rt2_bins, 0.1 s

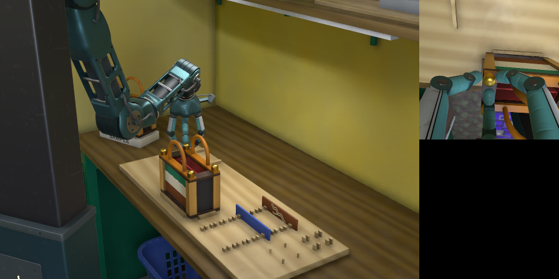R 508 -42 167, 0 0 -100, -89 -46 0, 26, tips 0 -21 152, 18 10 152, -18 11 152. Base. Camera -843 -684 813, 85 36 -39, 38 -92 -1

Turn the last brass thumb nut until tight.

0 128 128 141 128 128 128 210 128 128 128 128 128 128 128 128 128 128 128 128
